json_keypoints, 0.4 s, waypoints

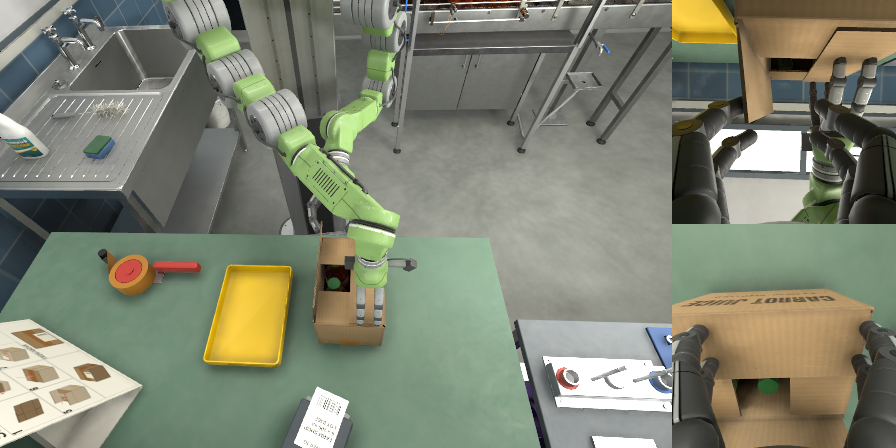R 611 120 164, 0 0 -100, 99 -17 0, 126, tips 18 -79 144, 18 78 144, -18 78 144, -18 -78 144. L 478 55 235, 90 -16 -40, 18 98 0, 60, tips 18 36 146, 18 -40 147, -18 -35 147, -18 35 147. Base. Camera 938 44 897, -58 2 -82, 10 99 -5
{"right": {"points": [611.5, 119.6, 283.8, 539.5, 132.6, 163.9, 683.5, 107.7, 163.7], "thumb": [18.4, -78.5, 144.4], "index": [18.4, 78.3, 144.1], "middle": [-18.4, 78.3, 144.2], "ring": [-18.4, -77.5, 144.2]}, "left": {"points": [369.9, 74.5, 283.6, 485.1, 94.1, 235.2, 470.7, 15.4, 235.3], "thumb": [18.5, 36.0, 146.4], "index": [18.4, -40.0, 147.0], "middle": [-18.4, -35.4, 146.8], "ring": [-18.4, 35.4, 146.8]}, "base": [0.0, 0.0, 0.000]}

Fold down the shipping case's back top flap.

{"right": {"points": [609.7, 119.6, 272.2, 538.1, 131.8, 152.2, 681.2, 106.5, 152.3], "thumb": [19.2, -70.8, 147.6], "index": [18.4, 75.3, 145.4], "middle": [-18.4, 70.6, 147.3], "ring": [-18.4, -71.0, 146.9]}, "left": {"points": [376.1, 102.3, 269.6, 490.2, 118.2, 221.1, 478.2, 48.9, 221.2], "thumb": [18.4, 36.2, 146.4], "index": [18.4, -33.0, 145.8], "middle": [-18.4, -35.8, 146.9], "ring": [-18.4, 35.8, 146.9]}, "base": [0.1, -0.1, 0.000]}
